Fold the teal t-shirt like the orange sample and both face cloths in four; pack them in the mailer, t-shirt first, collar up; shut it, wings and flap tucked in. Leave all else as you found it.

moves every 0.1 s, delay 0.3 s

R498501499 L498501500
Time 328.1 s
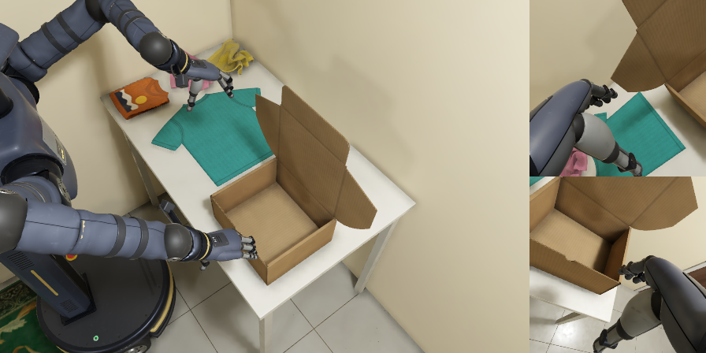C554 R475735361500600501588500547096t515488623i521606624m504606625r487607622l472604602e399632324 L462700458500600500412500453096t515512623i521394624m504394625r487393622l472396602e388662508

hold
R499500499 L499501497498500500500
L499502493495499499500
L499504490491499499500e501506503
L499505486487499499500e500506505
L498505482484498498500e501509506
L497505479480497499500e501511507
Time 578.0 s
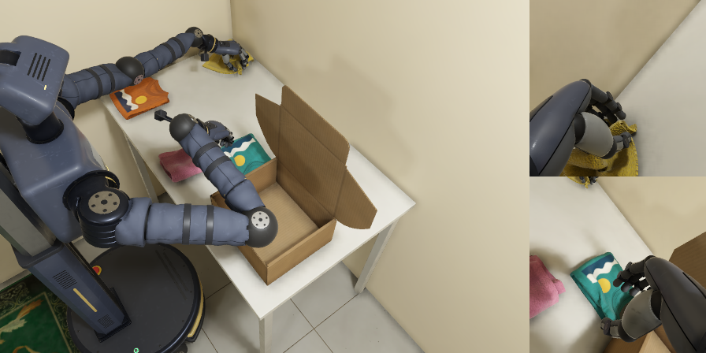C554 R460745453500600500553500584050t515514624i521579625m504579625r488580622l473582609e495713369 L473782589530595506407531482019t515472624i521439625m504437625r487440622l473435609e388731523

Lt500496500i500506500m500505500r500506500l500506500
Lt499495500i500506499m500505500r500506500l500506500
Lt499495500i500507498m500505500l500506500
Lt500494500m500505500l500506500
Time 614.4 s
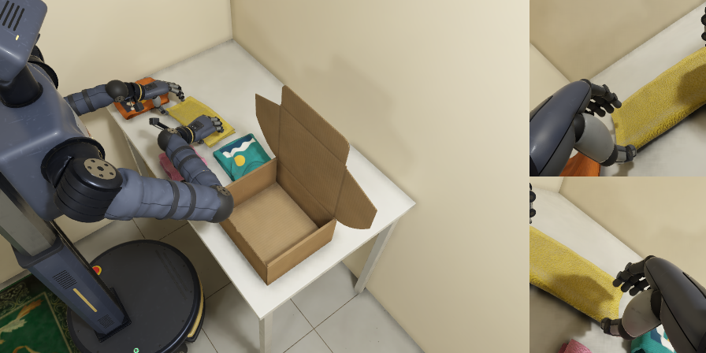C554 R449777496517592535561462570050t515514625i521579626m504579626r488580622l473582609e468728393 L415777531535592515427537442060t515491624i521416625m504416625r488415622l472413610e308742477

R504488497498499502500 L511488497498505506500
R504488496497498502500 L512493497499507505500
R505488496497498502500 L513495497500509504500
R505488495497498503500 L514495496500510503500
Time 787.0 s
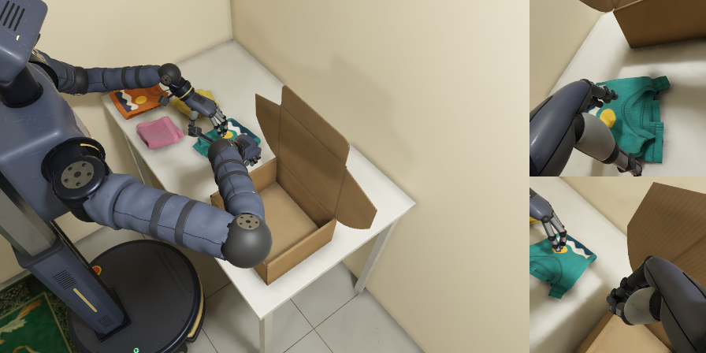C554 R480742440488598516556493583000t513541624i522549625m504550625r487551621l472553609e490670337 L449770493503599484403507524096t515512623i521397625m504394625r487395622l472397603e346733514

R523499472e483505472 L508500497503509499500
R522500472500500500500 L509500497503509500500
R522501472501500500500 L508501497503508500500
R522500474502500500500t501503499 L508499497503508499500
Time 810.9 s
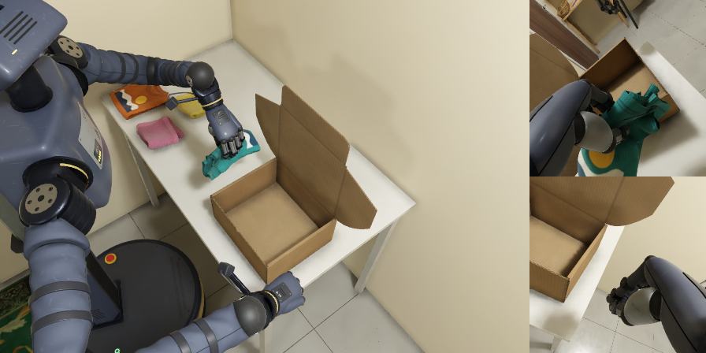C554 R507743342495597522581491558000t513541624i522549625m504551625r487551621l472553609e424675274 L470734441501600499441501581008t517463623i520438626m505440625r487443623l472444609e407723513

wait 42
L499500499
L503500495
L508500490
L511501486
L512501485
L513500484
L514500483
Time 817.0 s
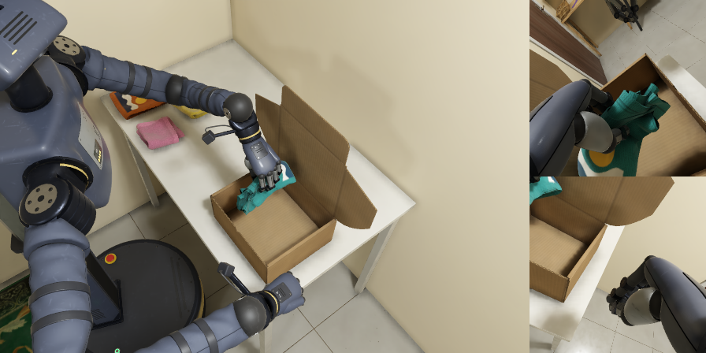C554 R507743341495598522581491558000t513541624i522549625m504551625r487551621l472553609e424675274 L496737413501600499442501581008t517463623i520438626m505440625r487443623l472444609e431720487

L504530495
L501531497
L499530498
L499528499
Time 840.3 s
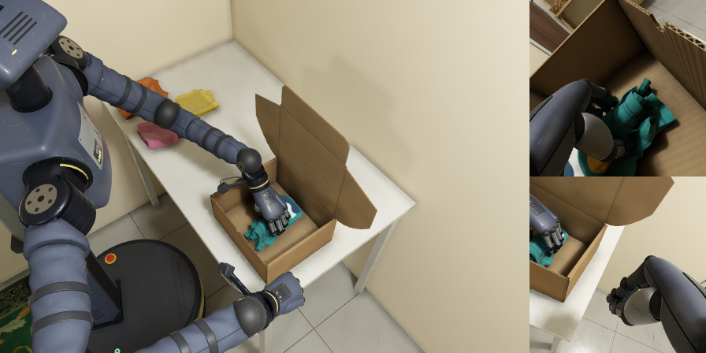C554 R507743341495597522581491558000t513541624i522549625m504551625r487551621l472553609e424675274 L501782407504600496441506581040t515481625i521424626m504427626r487430622l473428610e421734477

L498499500t500514495l500494497
L498499499t500509496
hold
L498499499t500501500
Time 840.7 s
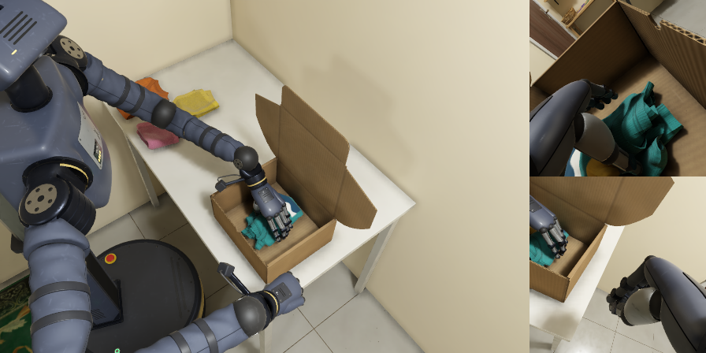C554 R507743341495597522581491558000t513541624i522549625m504551625r487551621l472553609e424675274 L502781408509599488442515580096t515511623i521397625m504395626r488399623l472399604e418736479

L498499500t500495502
L499499500t500493503
L499499500t500494502
hold
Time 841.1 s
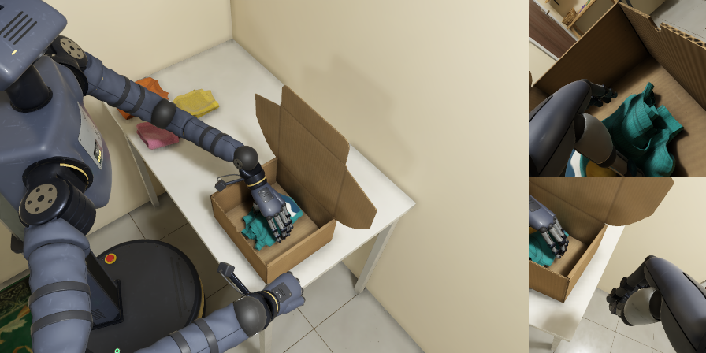C554 R507743341495597522581491558000t513541624i522549625m504551625r487551621l472553609e424675274 L501781407509599488442515580096t515520620i521394624m504394625r487394621l472396602e418736479

Lt500498501
hold
hold
L498500500
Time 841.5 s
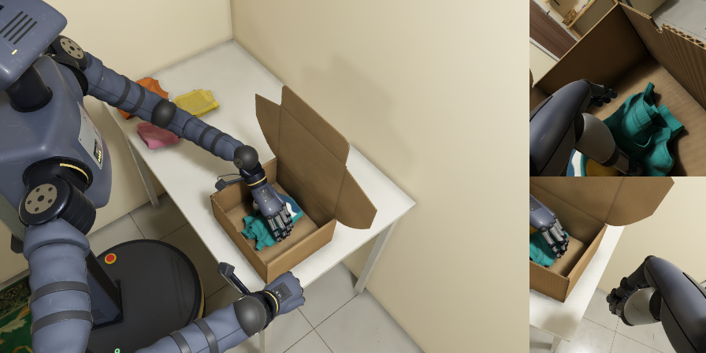C554 R507743342495597522581491558000t513541624i522549625m504551625r487551621l472553609e424675274 L502780408509599488442515580096t515513622i521394624m504394625r487394621l472396602e418736479

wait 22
Ri501503501
hold
Ri501503500
hold
Rt501503499i500501500
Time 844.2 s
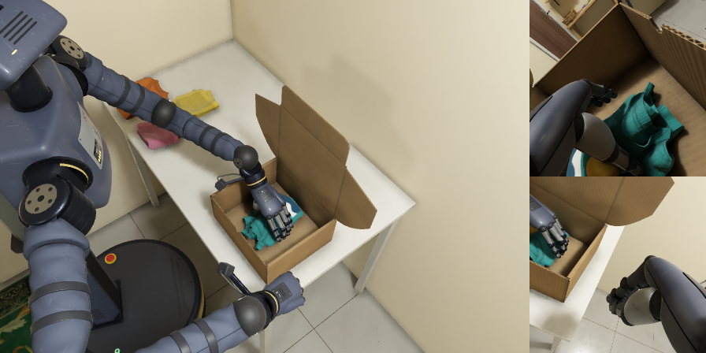C554 R507743342495597522581491558000t513541624i522549625m504551625r487551621l472553609e424675274 L501780408509599488442515580096t515513623i521394624m504394625r487394621l472396602e418736479

hold
Ri500502500
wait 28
L498496500502500501500
L498492500503500502500
L498489500504500503500
L498489500506500504500
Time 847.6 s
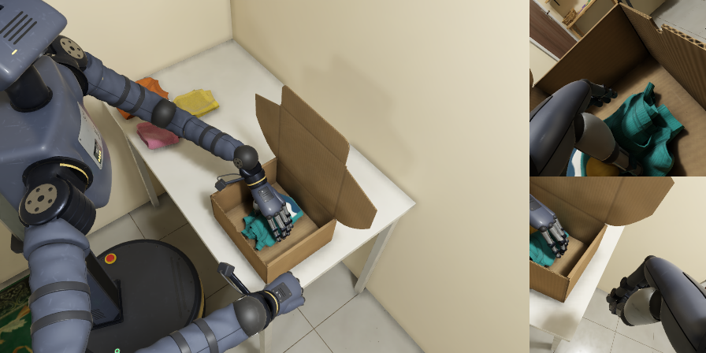C554 R507743342495597522581491558000t513541624i522549625m504551625r487551621l472553609e424675274 L501780408509599488442515580096t515513623i521394624m504394625r487394621l472396602e418736479

L497491501507500504500
L497493502507500505500
L497495503507500505500
L497496503507500505500
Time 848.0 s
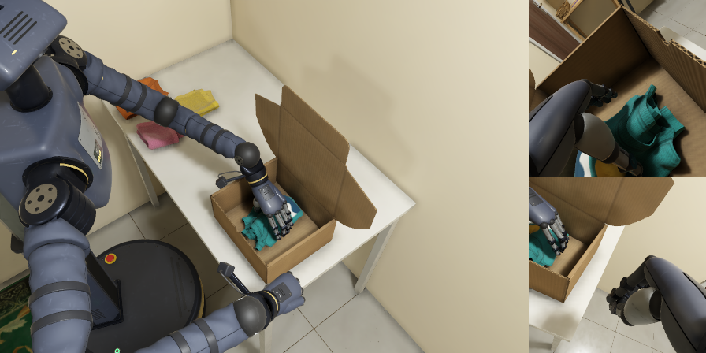C554 R507743342495597522581491558000t513541624i522549625m504551625r487551621l472553609e424675274 L501776408504600494441507581096t515512623i521394624m504394625r487394621l472396602e421733479

L496498504507500505500
L496500505507500505500
L495506506506500504500
L495511506505500503500
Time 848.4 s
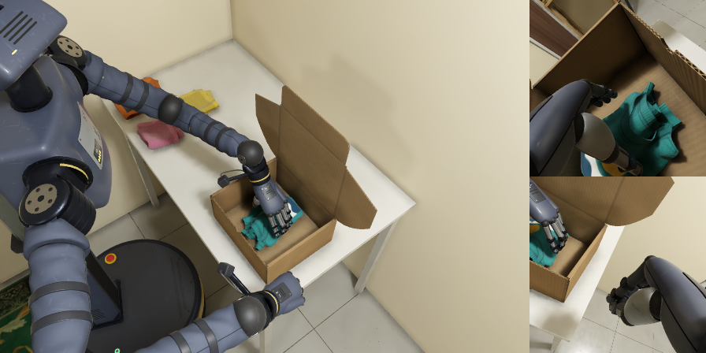C554 R507743342495597522581491558000t513541624i522549625m504551625r487551621l472553609e424675274 L500774410497600504441495581096t515512623i521394624m504394625r487394621l472396602e425730478

L494513507503500502500
L494511507
L495509505
L497506502
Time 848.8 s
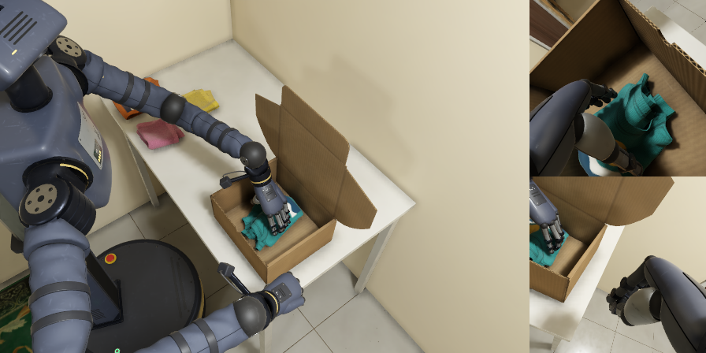C554 R507743341495597522581491558000t513541624i522549625m504551625r487551621l472553609e424675274 L498776412491599513442484580096t515512623i521394624m504394625r487394621l472396602e427728477

hold
hold
hold
hold
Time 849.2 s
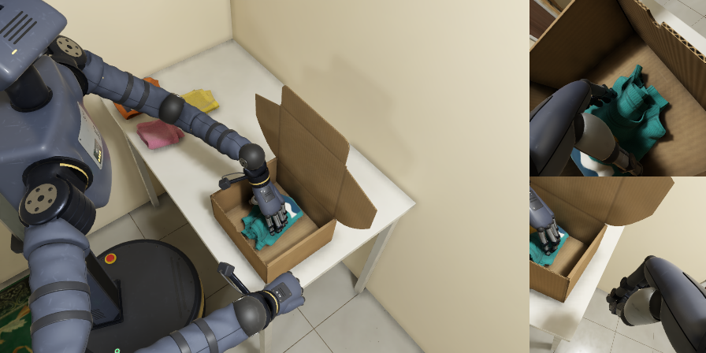C554 R507743342495597522581491558000t513541624i522549625m504551625r487551621l472553609e424675274 L497780414490598514442483580096t515512623i521394624m504394625r487394621l472396602e426729478

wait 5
Li500501500
hold
hold
hold
hold
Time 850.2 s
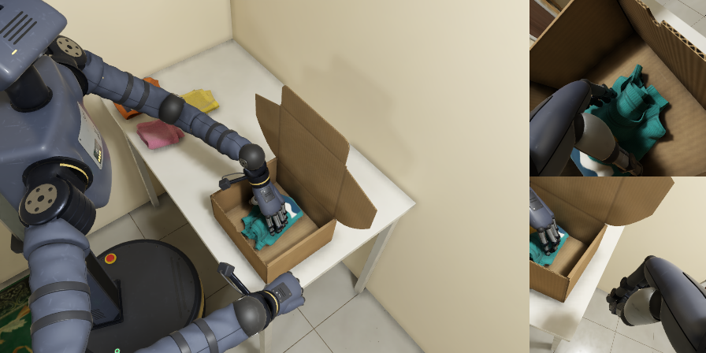C554 R507743342495597522581491558000t513541624i522549625m504551625r487551621l472553609e424675274 L497780414490599514442483580096t515512623i521394624m504394625r487394621l472396602e426729478

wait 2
Li500501500
Li500503501
Li500504501
Li500505501
Li500505501
Li500504501
Li500505502
Li500505502
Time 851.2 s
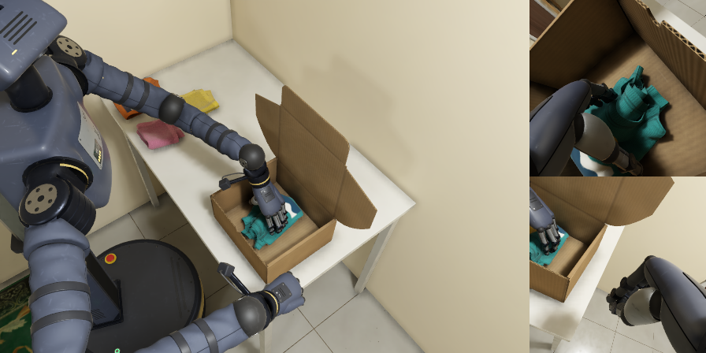C554 R507743341495597522581491558000t513541624i522549625m504551625r487551621l472553609e424675274 L497780414490598514442483580096t515512623i521398625m504394625r487394621l472396602e426729478

hold
hold
hold
Li500501500
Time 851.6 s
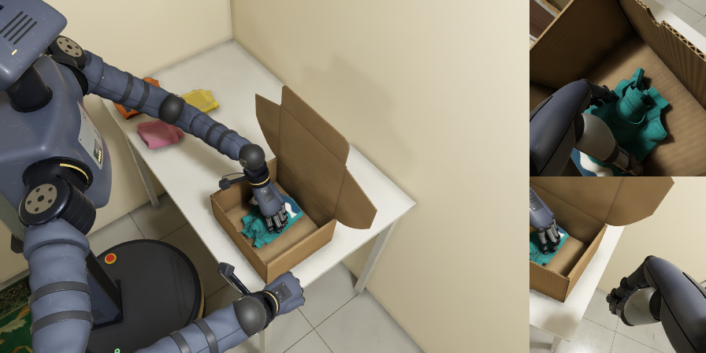C554 R507743341495597522581491558000t513541624i522549625m504551625r487551621l472553609e424675274 L497780414490599514442483580096t515512623i521402626m504394625r487394621l472396602e426729478

Li500500499
Li500499499
L498501500i500498499
L498503500
L499503499i499501501
L501501496
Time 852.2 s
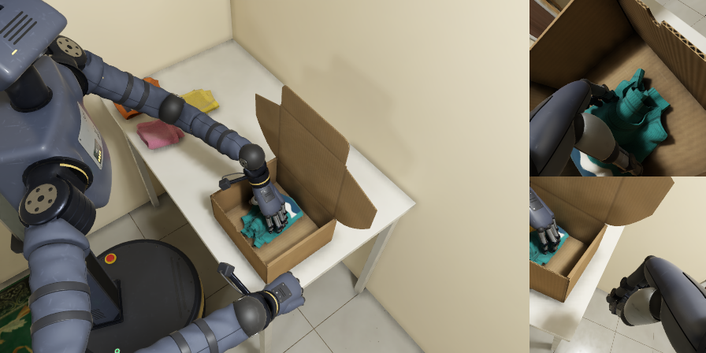C554 R507743341495597522581491558000t513541624i522549625m504551625r487551621l472553609e424675274 L497780414490599514442483580096t515512623i521403626m504394625r487394621l472396602e426729478

L503500494
L503501494i500502500
L502501494i501500500
L502500494
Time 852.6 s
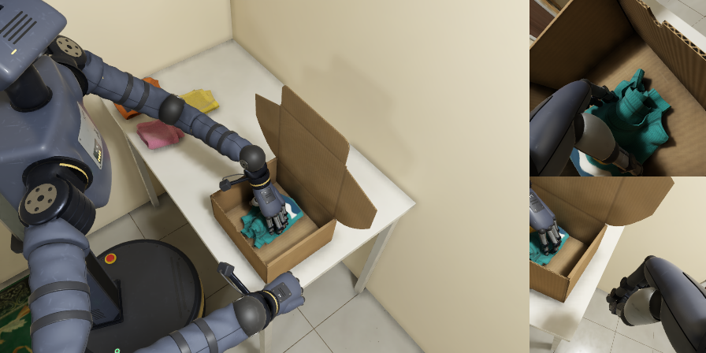C554 R507743342495597522581491558000t513541624i522549625m504551625r487551621l472553609e424675274 L498780413490599514442483580096t515512623i520403627m504394625r487394621l472396602e426729477

L503500495i500498499e509492491
L503500494i500497499e511490493
L503500494i500496499e511489493
L502500494i500493499e509490492
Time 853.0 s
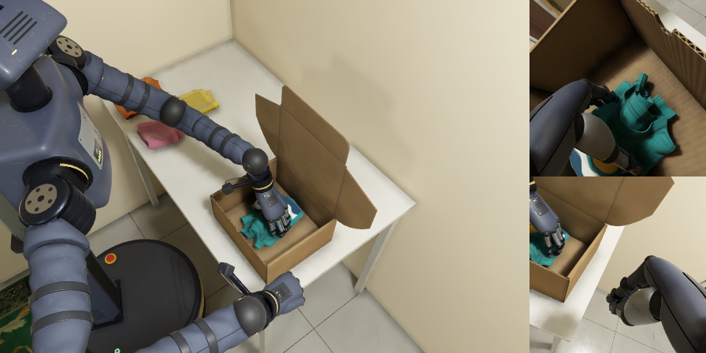C554 R507743342495597522581491558000t513541624i522549625m504551625r487551621l472553609e424675274 L499781411490598514442483580096t515512623i521403627m504394626r487394621l472396602e428728474

L502500494i500493498e509490492
L502500494i500494498e509490492
L502500495e509490491
L502500495e509491491
